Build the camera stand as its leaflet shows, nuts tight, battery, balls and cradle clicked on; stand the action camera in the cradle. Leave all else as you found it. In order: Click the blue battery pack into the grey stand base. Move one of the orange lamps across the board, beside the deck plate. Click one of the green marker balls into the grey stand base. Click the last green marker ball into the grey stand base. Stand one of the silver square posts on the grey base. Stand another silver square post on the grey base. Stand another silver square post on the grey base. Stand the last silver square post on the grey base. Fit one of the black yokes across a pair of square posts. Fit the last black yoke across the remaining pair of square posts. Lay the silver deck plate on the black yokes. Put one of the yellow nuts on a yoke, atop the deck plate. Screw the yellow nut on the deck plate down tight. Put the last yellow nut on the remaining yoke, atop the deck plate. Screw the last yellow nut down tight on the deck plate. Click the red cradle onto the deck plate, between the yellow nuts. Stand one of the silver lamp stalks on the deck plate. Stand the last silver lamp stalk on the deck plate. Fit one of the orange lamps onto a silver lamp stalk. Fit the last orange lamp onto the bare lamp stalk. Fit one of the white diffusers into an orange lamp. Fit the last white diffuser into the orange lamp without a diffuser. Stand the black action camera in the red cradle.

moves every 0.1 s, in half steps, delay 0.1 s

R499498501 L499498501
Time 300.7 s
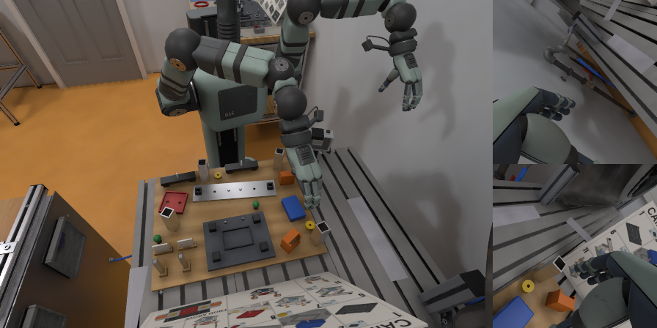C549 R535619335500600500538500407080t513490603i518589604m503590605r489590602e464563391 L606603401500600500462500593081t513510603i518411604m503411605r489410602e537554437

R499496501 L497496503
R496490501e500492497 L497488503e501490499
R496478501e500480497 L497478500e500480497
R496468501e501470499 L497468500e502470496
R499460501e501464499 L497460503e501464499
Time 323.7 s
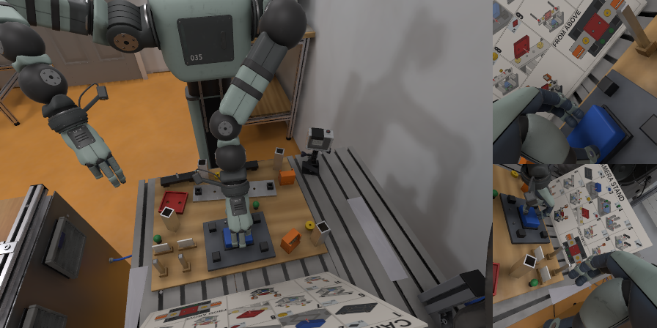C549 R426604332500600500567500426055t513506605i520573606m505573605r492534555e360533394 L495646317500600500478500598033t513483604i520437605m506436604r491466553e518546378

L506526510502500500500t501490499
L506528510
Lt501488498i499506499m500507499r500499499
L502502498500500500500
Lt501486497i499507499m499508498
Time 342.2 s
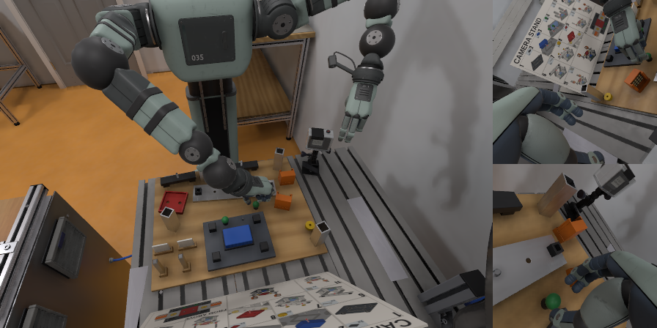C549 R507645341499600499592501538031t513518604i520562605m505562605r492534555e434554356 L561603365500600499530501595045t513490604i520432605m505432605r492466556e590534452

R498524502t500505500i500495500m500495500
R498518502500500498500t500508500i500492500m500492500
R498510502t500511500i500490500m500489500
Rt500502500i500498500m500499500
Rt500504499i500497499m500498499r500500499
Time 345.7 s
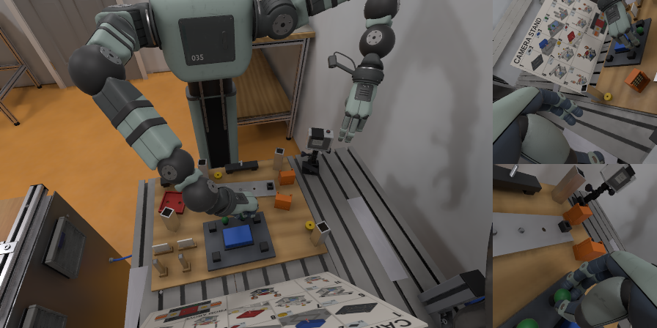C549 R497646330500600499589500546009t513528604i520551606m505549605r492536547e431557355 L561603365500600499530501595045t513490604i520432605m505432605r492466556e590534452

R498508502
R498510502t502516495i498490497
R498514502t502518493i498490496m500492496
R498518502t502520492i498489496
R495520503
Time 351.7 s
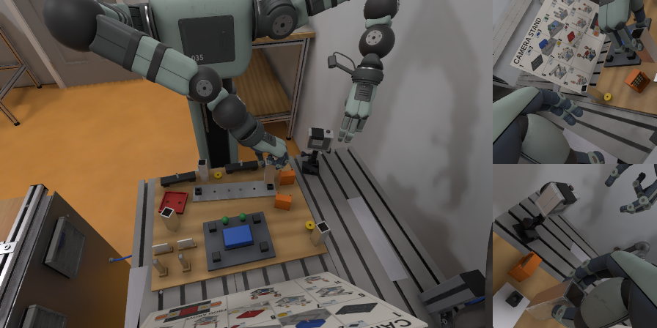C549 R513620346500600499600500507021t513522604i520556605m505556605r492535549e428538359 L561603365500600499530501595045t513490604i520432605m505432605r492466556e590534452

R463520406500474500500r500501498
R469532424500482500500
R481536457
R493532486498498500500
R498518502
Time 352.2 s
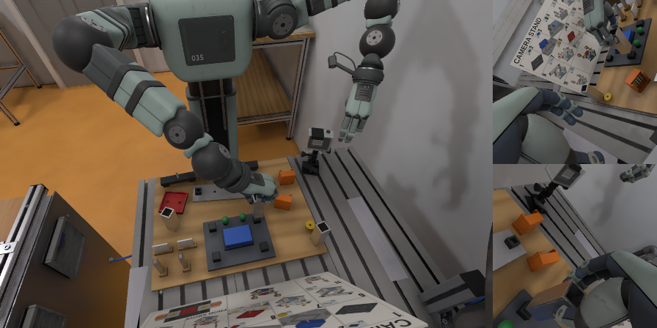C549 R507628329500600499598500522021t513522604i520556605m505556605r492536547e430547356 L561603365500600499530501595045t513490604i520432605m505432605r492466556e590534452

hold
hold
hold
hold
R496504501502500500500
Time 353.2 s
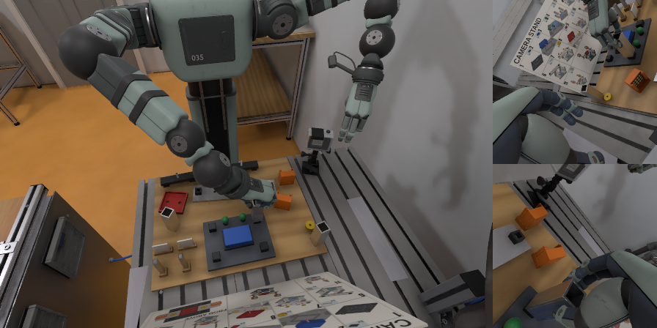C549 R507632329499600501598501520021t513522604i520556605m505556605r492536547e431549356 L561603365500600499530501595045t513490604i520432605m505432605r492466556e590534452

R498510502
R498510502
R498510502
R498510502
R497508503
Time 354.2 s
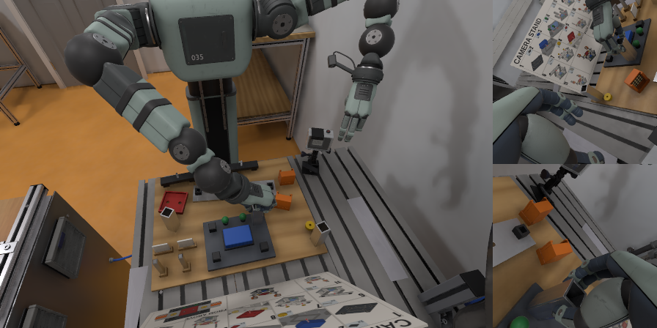C549 R507636329499600500598500520020t513522604i520556605m505556605r492536547e432552356 L561603366500600499530501595045t513490604i520432605m505432605r492466556e590534452

hold
hold
Ri498490497m500491497r500501500
hold
Rt501514496i499493498m500494498
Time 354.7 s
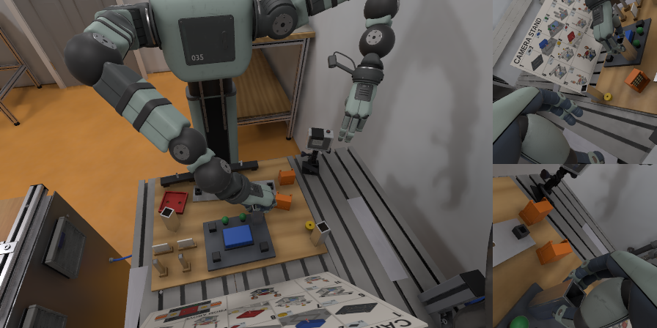C549 R507636329499600501598501520021t513522604i520556605m506556605r492536547e432552356 L561603365500600499530501595045t513490604i520432605m505432605r492466556e590534452

Rt500504499i500498499m500498499r500499500
Rt500499500i501500500m499500500r500499500
Ri500501500m500501500
Rt500499500i500501500
Ri500501500m500501500
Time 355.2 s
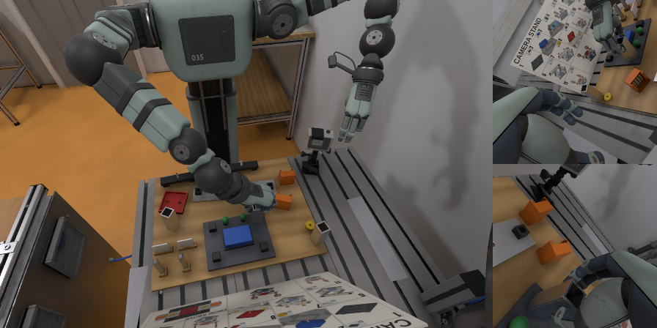C549 R507636329499600501598501520024t513520604i520557605m505557605r492536547e432552356 L561603365500600499530501595045t513490604i520432605m505432605r492466556e590534452

R496494501t500498500i500502500m500502500
R495474503t500495500i500506500m500506500r500499502
R487450501500502500500r500499504
R457434499500510500500r500499504
R425436498500518500500t500499500i500501500m500501500r500499505
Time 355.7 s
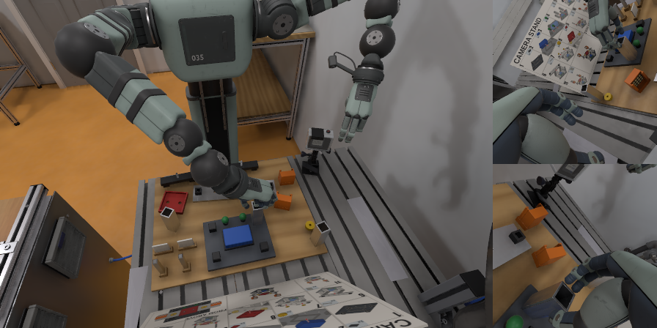C549 R503627329499600501599501517035t513516604i520563605m505563605r492535550e426545356 L562603365499600499530501595045t513490604i520432605m505432605r492466556e590534452

R398456496500526500500t500497500i500503500m500503500r500499505
R387478494498532500500
R385490493498534500500t500498500e393484520
R384496495500536500500r500500501e398494525
R384504495500536500500e403498532
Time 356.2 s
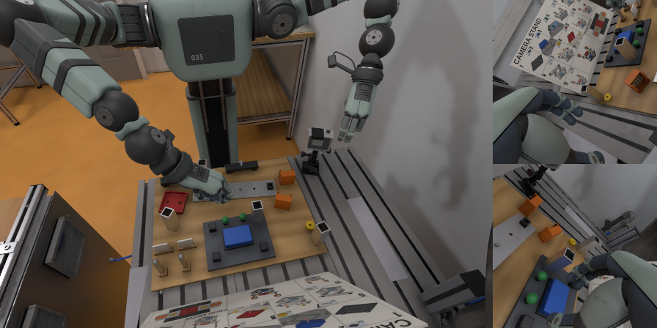C549 R473621327500600500599500487040t513513604i520566605m506566605r492534555e397536362 L561603365500600499530501595045t513490604i520432605m505432605r492466556e590534452

R389510494500532500500e413506534
R399524494500524500500e429516527
R419536497500518502500e449520520
R453540498e474526505
R484534501500502500500e495522495
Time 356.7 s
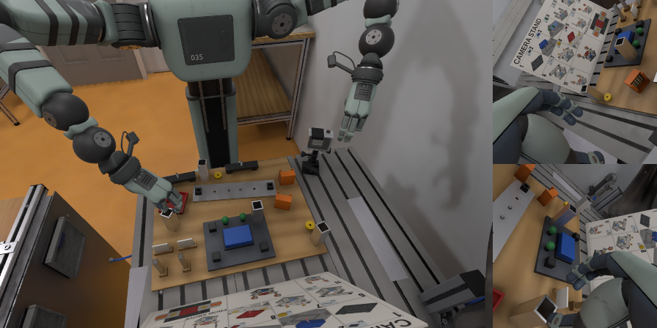C549 R450628326500600500594500467040t513513604i520566605m506566605r492534555e380541368 L561603365500600499530501595045t513490604i520432605m505432605r492466556e590534452

R498516500
R502504502
hold
hold
R498508502
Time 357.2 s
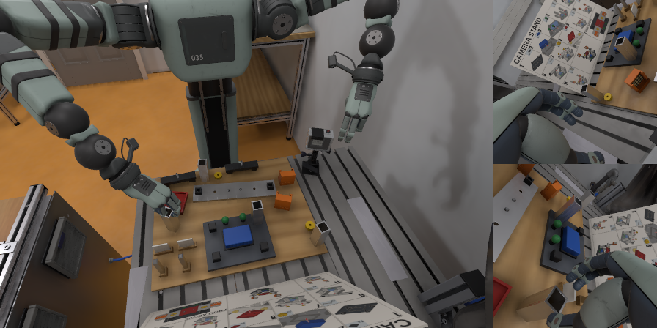C549 R450630326500600499594500467040t513513604i520566605m506566605r492534555e380542368 L561603365500600499530501595045t513490604i520432605m505432605r492466556e590534452

R498518502
R500528502
R500530502500502500500t500502500i500498500m500498500
R500524502t500505500i500495500m500495500
R500516502t500508500i500491500m500492500
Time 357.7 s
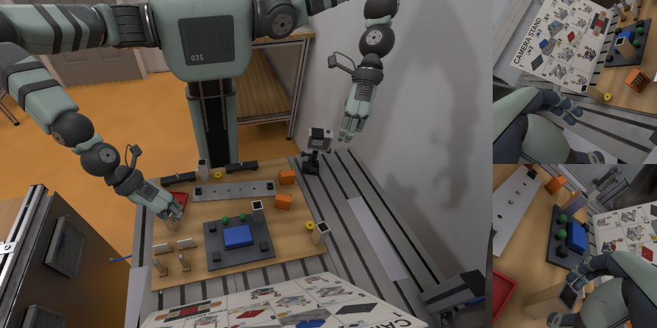C549 R450637326500600500594500466037t513515604i520564605m506564605r492534555e381545366 L561603365500600499530501595045t513490604i520432605m505432605r492466556e590534452

R500508502t500511500i500490500m500490500
Rt500503500i499499500m500499500
Rt500509498i499496499m500496498r500500498
Rt501515496i499493498m499493497
Rt502518495i499490498m499491497r500500497
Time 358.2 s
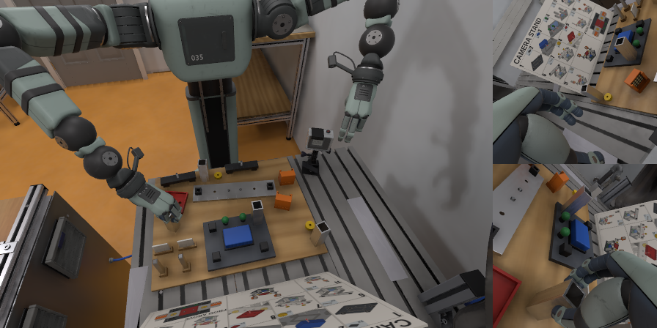C549 R450638326500600500594500466021t513523604i520557605m505557605r492534554e382546365 L561603365500600499530501595045t513490604i520432605m505432605r492466556e590534452

R498498502
Rt502518494i499490497m500491497r500500498
Rr500500498
Rm500491497r500500498
hold
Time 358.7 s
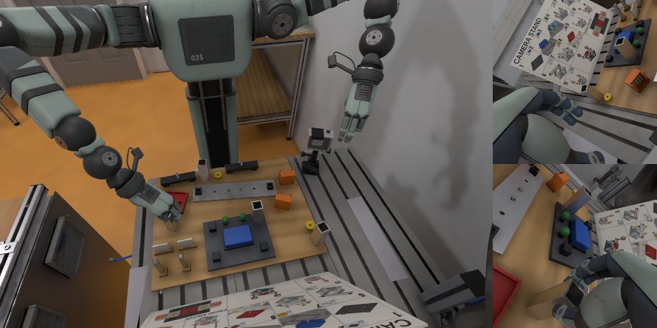C549 R450638326500600500594500466021t513523604i520557605m505557605r492534551e381546366 L561603365500600499530501595045t513490604i520432605m505432605r492466556e590534452

Rr500500498
R500496502
R500482502
R502466500500498500500r500501499
R514446491500492500500
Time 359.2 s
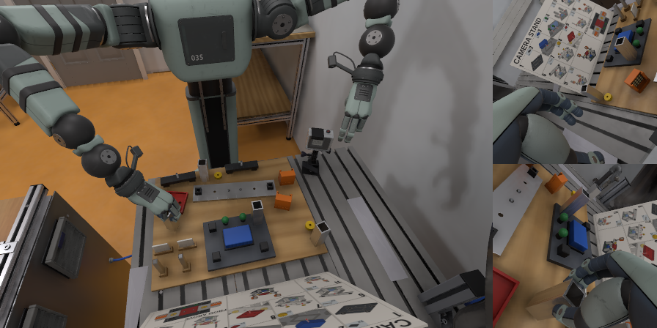C549 R450633325500600500595500467021t513523604i520556605m505557605r492534548e381544366 L561603365500600499530501595045t513490604i520432605m505432605r492466556e590534452

R533434481500484500500
R557444461500470500500
R577464445500456500500r500501499
R587486439500450500500
R589500439500452500500
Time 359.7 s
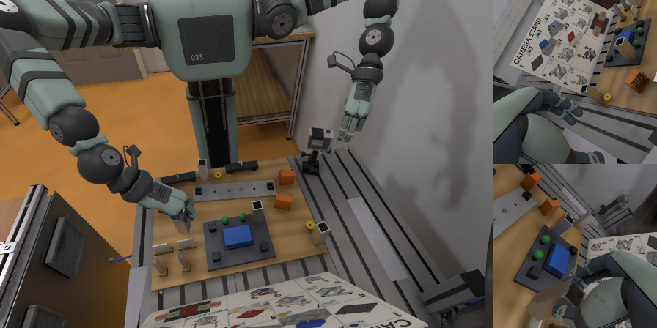C549 R466623314500600500600500498021t513523604i520556605m505557605r492535548e401541359 L561603365500600499530501595045t513490604i520432605m505432605r492466556e590534452

R579510448500460500500
R565516457498470500500
R536522475498484500500
R512524490
R498514498498500498500
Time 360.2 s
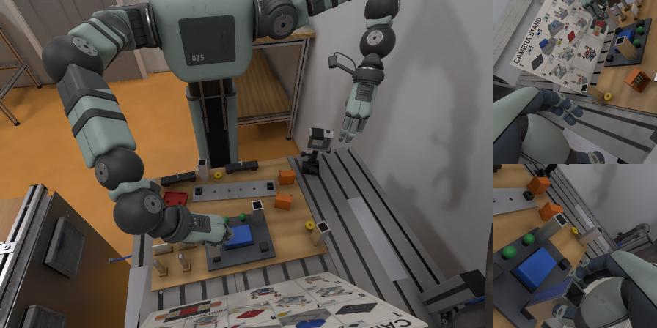C549 R482628304499600500598501522021t513523604i520556605m505557605r492536547e423554354 L561603365500600499530501595045t513490604i520432605m505432605r492466556e590534453

hold
hold
hold
R500498502
R498502502
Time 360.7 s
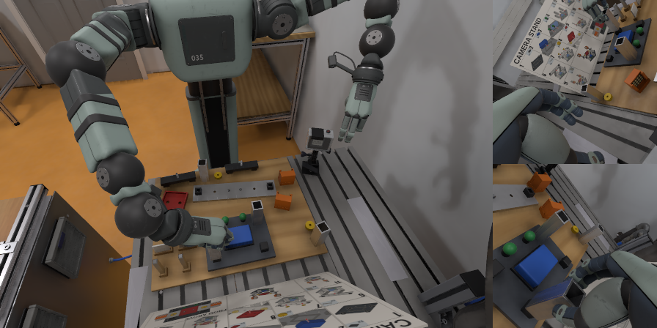C549 R481629304500600499598500521021t513523604i520556605m505557605r492536547e423555354 L561603365500600499530501595045t513490604i520432605m505432605r492466556e590534453

R498508502
R498510502
R498510502
R498510502
R497508503
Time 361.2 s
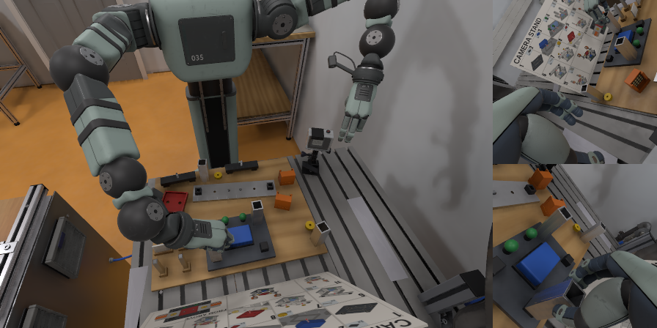C549 R481632303500600499598500521021t513523604i520556605m505557605r492536547e424557354 L561603365500600499530501595045t513490604i520432605m505432605r492466556e590534452

R497508503
R498510502
R498510502
R497510503
R497508503
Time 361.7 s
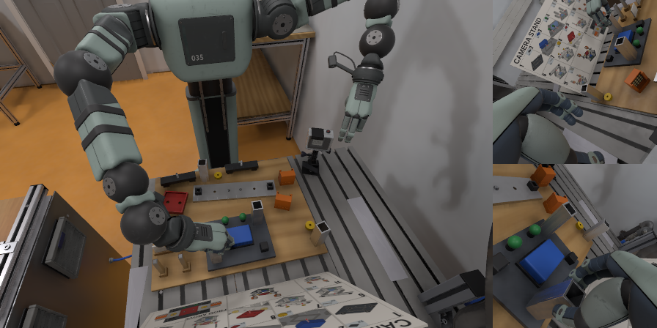C549 R481635303500600499598500521021t513523604i520556605m505557605r492536547e424559354 L561603365500600499530501595045t513490604i520432605m505432605r492466556e590534452

R498508502
R498508502500500502500
R498498502500500500500
hold
hold
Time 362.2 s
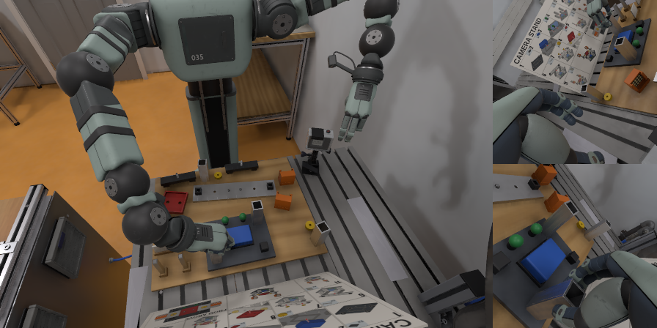C549 R482635303500600499598500521021t513523604i520556605m505556605r492536547e425560354 L561603365500600499530501595045t513490604i520432605m505432605r492466556e590534452

hold
hold
hold
R497500503500500502500t501515496i499492498m500493498 L492506480500496500500t500498500i500501500m500501500
Rt500506499i500497500m500497500 L483516455500490500500t500497500
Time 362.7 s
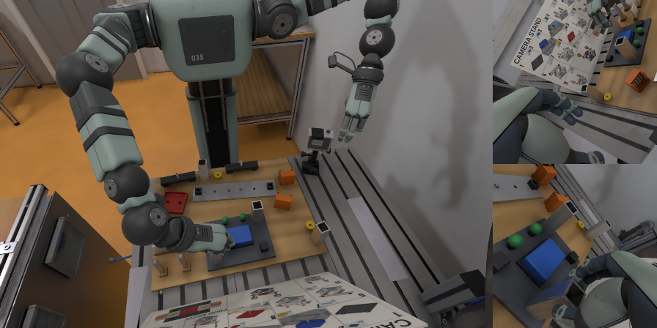C549 R482635304499600499598501521021t513523604i520556605m505556605r492536547e425559354 L561604364500600499529501596045t513490604i520432605m505432605r492466556e589533450

Rt500499500i500501500m500501500 L474530429500478500500t500490499i499505499m500504499r500500499
L468542409500464500500t500500501i500501500m501500500r501500500
Ri500501500 L464550400498456500500t500493500i500504500m500504500r500500499
R498496502t500499500i500501500m500501500 L462552400498450500500t500503501i500499501m500500501r500500501
R495472503t500498500i500503500m500503500 L464550402498448502500t500502500
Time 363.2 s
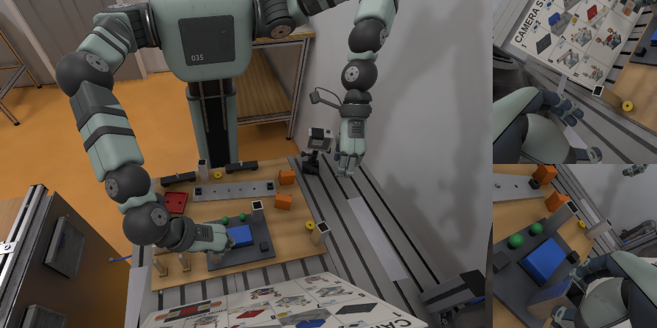C549 R481635303499600499598501521025t513521604i520558605m506558605r492536547e425559354 L554616340500600501495499600035t513483605i520436605m505436605r492466555e576526417

R486448509500504500500t500494500i500506500m500506500r500499502 L465550405498450502500i500499500e419532374
R462434523500516500500r500499504 L469546416498460500500m500499500e425544394
R439432536500530500500t500499500i499500500m499500500r500498505 L474542429498468500500
R416436547500542500500t500497500i500501500m500501500r500499505 L480536451498478500500
R402446556500552500500t500495500i500505500m500505500r500500504 L487530473498490500500
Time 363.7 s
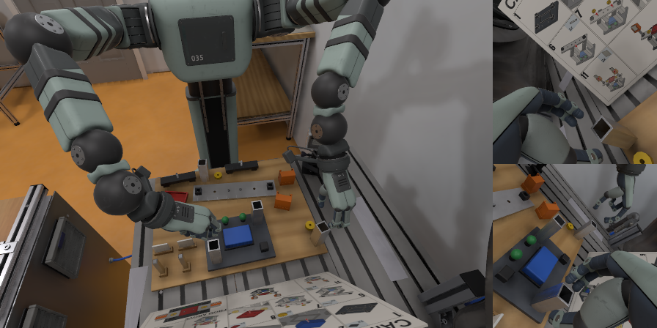C549 R469620309499600499600501500033t513516604i520562605m505562605r492534552e405540359 L547629318500600501462499592040t512487605i520435605m505434606r492466556e558535392

R397454562500560500500t500494500 L496518489498496500500
R398458564502562500500r500500502
R397460562502562500500e387482580
R397462560502560500500
R402464556500552500500
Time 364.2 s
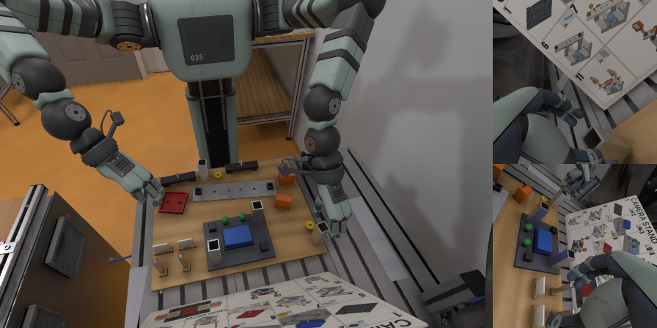C549 R440608325500600500583500445045t513511604i520568605m505568605r492534555e371531381 L547631317500600500460500592040t512487605i520435605m505434606r492466556e556538390

R409466552500542502500
R430474542502530502500 L502500502
R453482529502516502500e463528539
R474490515502506502500e480524518
hold
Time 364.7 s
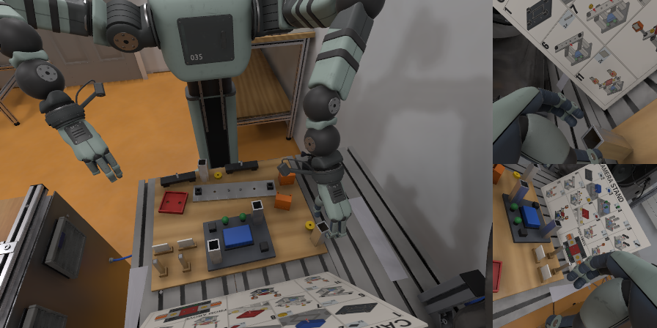C549 R423602335500600499567500426045t513511604i520568605m505568605r492534556e356538397 L547632317500600500460500592040t512487605i520435605m505434606r492466556e556538389

hold
hold
hold
hold
hold
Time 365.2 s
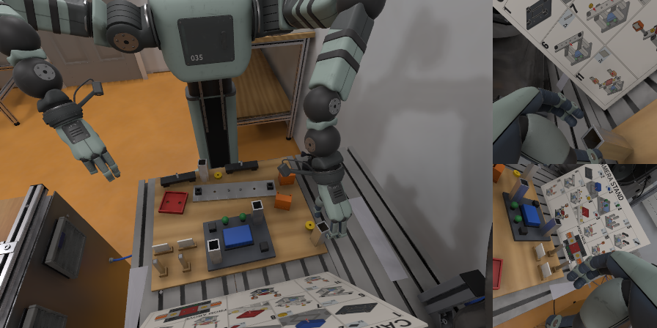C549 R423602335499600500567500426045t513511604i520568605m505568605r492534556e356538397 L547632317500600500460500592040t512487605i520435605m505434606r492466556e556538390

R503498505
hold
hold
R502498502 L503508505
L505520507
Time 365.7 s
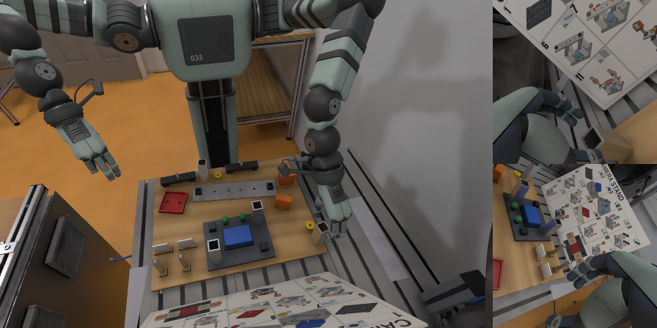C549 R423602335499600500567500426045t513511604i520568605m505568605r492534556e356537397 L547632317500600500460500592040t512487605i520435605m505434606r492466556e556538389

L505530505
L505534505t500498500i500502500m500502500
L502528502500500500500t500494500i500505500m500506500
L500518502t500491500i500509500m500509500
L502506502t500489500i500510500m500508500
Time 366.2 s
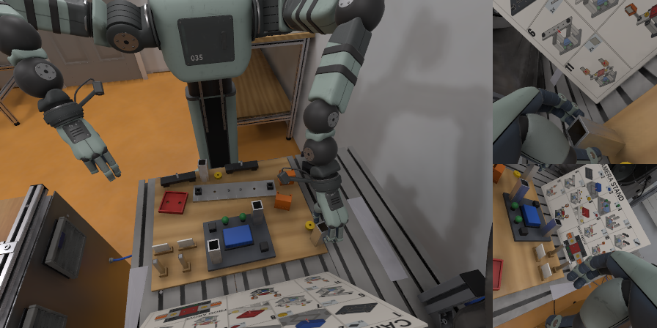C549 R424602335499600500567501426045t513511604i520568605m505568605r492534556e356537396 L547640317500600500460500592030t512482605i520439605m505439606r492466556e556543388

L501502504t500496500i500505500m500506500
Lt500500499i500503500m500503500
Lt501493498i499504499m500504498r500500499
L502500502t502484496i499507498m500506497r500500497
Lt502479494i499509497m500508496
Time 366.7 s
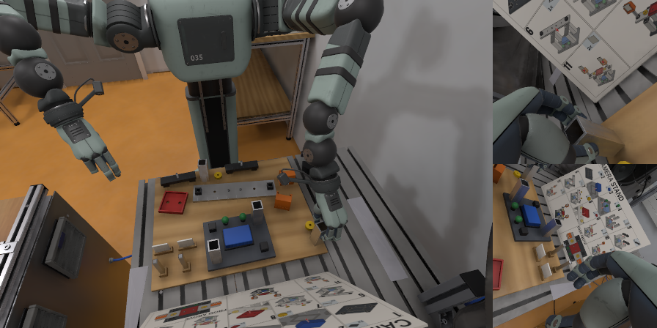C549 R424602335499600500567500426045t513511604i520568605m505568605r492534556e356537397 L547640317500600500460500592022t513479604i520444605m505444605r492466555e556543387

hold
Lt502480494i499510497m499510497r500500498
L504498501r500500498
Lr500500498
L502500502
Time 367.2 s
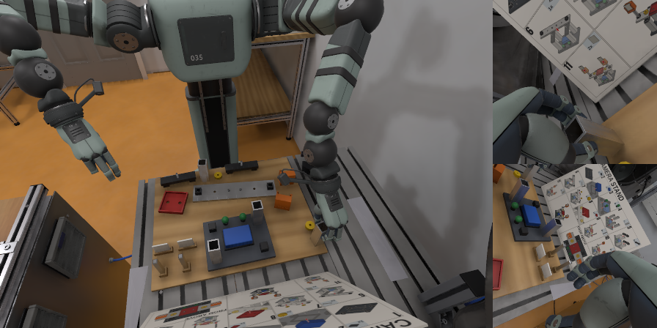C549 R424602335499600500567500426045t513511604i520568605m505568605r492534556e356537396 L548640317500600500460500592021t513478604i520444605m505444605r492466551e556543388

Lr500500498
L499490504
L497474503
L480458498500502500500r500499498
L446452492500508500500
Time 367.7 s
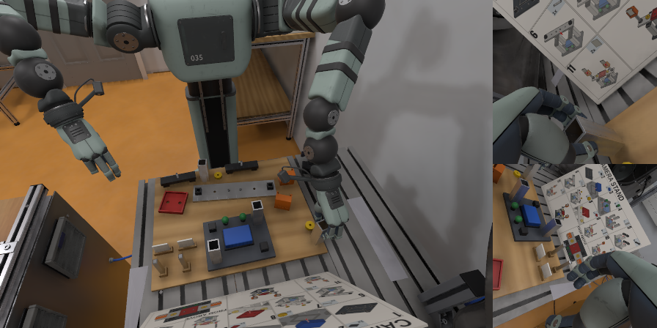C549 R424602335499600500567501426045t513511604i520568605m505568605r492534556e356537397 L546635317500600500461500592021t513478604i520444605m505444605r492466549e555540388

L415458488500514500500
L395472483500518500500
L391486483500520500500r500499499e442504475
L401494485500516500500e444512476
L424502490500510500500
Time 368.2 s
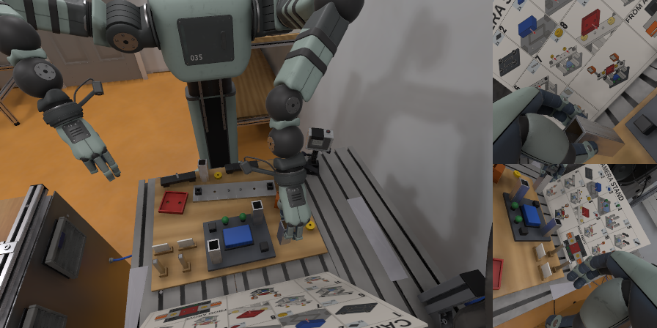C549 R423602335499600500567500426045t513511604i520568605m505568605r492534556e356537396 L519629312500600500475500597021t513478604i520444605m505444606r492464547e541538383

L454510494500506500500
L480510500
L496504501
hold
L502498502
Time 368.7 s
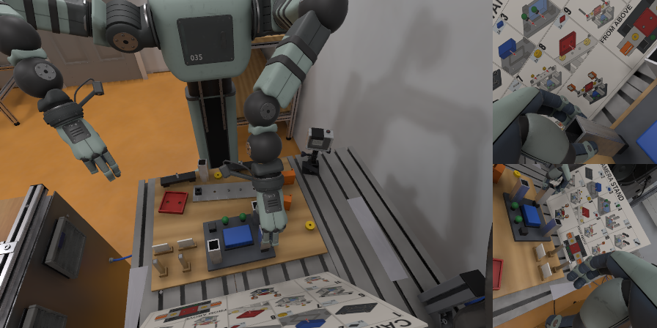C549 R424602335499600500567500426045t513511604i520568605m505568605r492534556e356537396 L513631310500600500478500598021t513478604i520444605m505444606r492464547e536540381

hold
L502502502500502500500
L502506502
L502508502498502498500
L500508502
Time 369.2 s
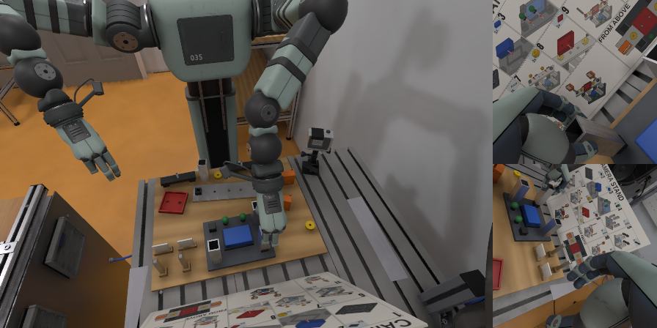C549 R424602335499600500567500426045t513511604i520568605m505568605r492534556e356537396 L513632310501600500479500598021t513478604i520444605m505444606r492464547e536540381

L500510502
L502510502
L502510502
L502510502
L502508502
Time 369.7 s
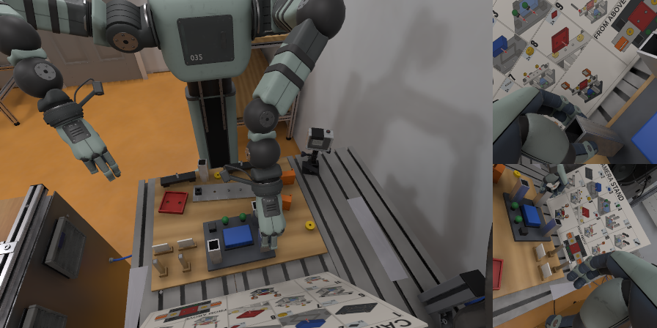C549 R424602335499600500567500426045t513511604i520568605m505568605r492534556e356537396 L512636310502600500479500598021t513478604i520444605m505444606r492464547e535542380

L502508502
L502510502
L501510504
L501508504
L501508504
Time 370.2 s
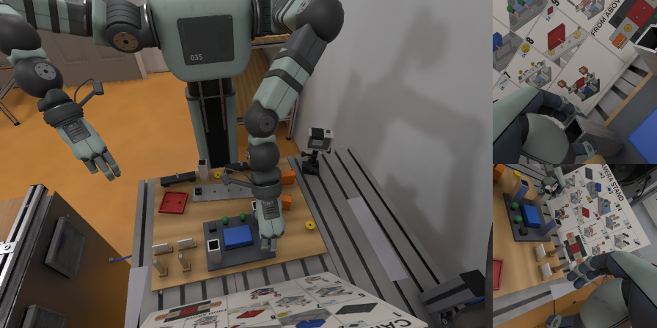C549 R423602335499600500567500426045t513511604i520568605m505568605r492534556e356537396 L513637310502600499479501598021t513478604i520444605m505445605r492464547e535544380

L502498502
hold
Lt501480493m500509496
hold
hold
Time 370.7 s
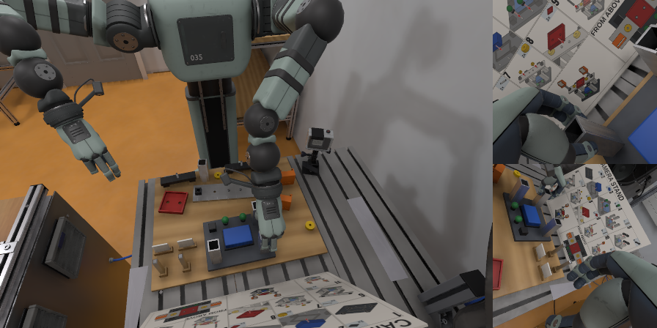C549 R423602335499600500567500426045t513511604i520568605m505568605r492534556e356537396 L513637310502600500479500598021t512478604i520444605m505445605r492464547e535544380

hold
R521506517500494500500t500502500i500498500m500498500 Lt500487497i499507499m500506498
R542516534500486500500t500504500 L501500504t500497500i500502500m500502500
R565530551500470500500t500511499i499495499m500496499r500500498 Lt500501500i500499500m500499500
R580542564500456500500t500501500i500499500m500500501r499500500
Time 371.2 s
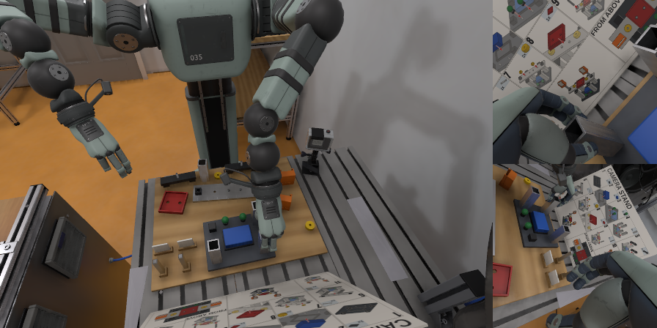C549 R432606341499600500576501435039t513515604i520566605m505566605r492534555e359535393 L513637310502600500479501598023t512479605i520444606m505444606r492464547e535544380

R587550570498444500500m500499500r500500501 Lt500500499i500499500m500499500
R589552570498438500500r500500501 L502496502t500501500i500499500m500499500
R589552570500436498500 L503476505t500503500i500496500m500496500
R588550568500438498500 L510452510500502500500t500507500i500493499m500493499r500501503
R582550565500446498500e582516426 L530434531500508500500t500505500i500495500m500495500r500502505
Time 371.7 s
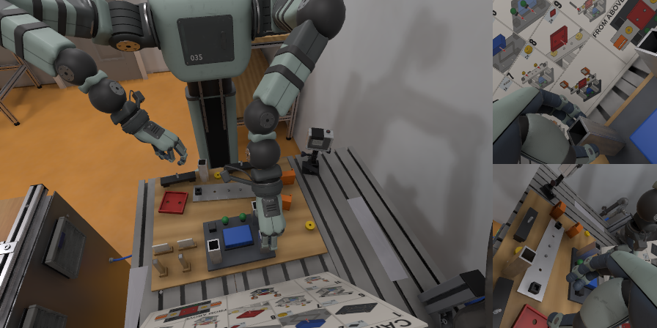C549 R458622361499600499600501490040t513513604i520566605m505565605r492534556e375533376 L514631312502600500481500598033t512484604i520438605m505438605r492465549e536540381

R572550556500458498500e578524433 L549428556500514500500t501500500i500499500m500499500r500502505
R551542540500476500500e558528451 L566436574500518500500t500501500i500498500m500498500r500501505
R528530522498490500500e537522471 L574450582500522500500t500504500i500495500m500495500
R510516508498496498500 L576460584500526500500t500505500r500500503
L576464584502526500500
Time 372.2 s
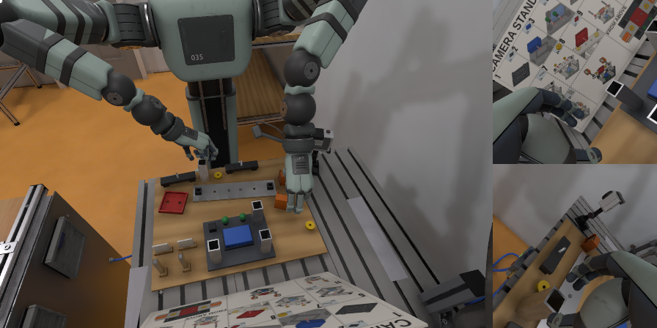C549 R467631368500600499600500507040t513513604i520566605m505565605r492534556e388538365 L530617330501600499498501600042t512487604i520433605m505433605r492466555e560524400

R498500502 L576466586502526500500
L576464586502526500500
L578464584502526500500e582518622
L576466584502524500500
L571468579502520500500
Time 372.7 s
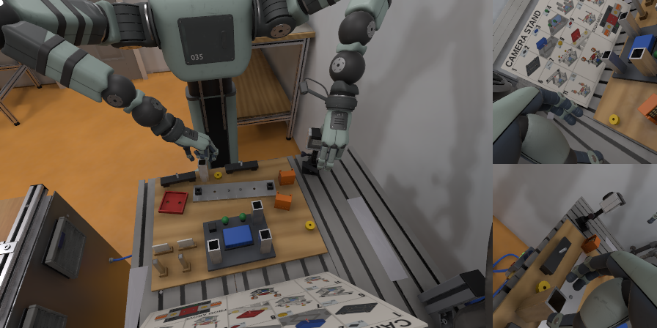C549 R467631368500600499600500507040t513513604i520566605m505565605r492534556e388538365 L550608353500600499522501597044t512489604i520432605m505432605r492466556e583526433

L564470571502514500500
L548478553502508498500e531546576
L529486535502504498500e521544543
L515492517
L505496505
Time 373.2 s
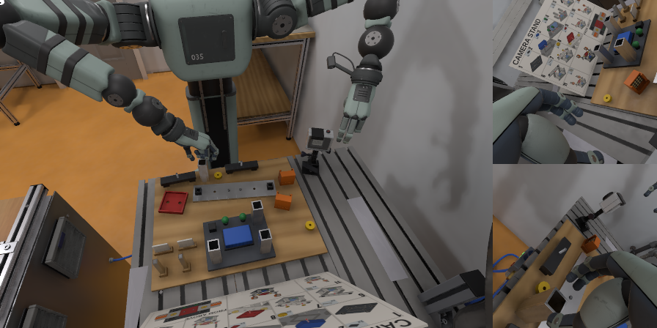C549 R467631368500600499600500507040t513513604i520566605m505565605r492534556e388538365 L561603365499600500531500595044t512489604i520432605m505432605r492466556e591537452

L502498502500500498500
L500498502
hold
hold
hold
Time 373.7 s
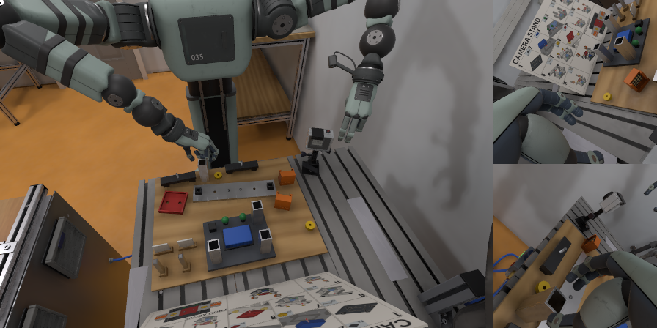C549 R467631368500600499600500507040t513513604i520566605m505565605r492534556e388538365 L561603365500600500531500595044t512489604i520432605m505432605r492466556e591537452

R498500500 L496498501
R496500499
hold
hold
hold
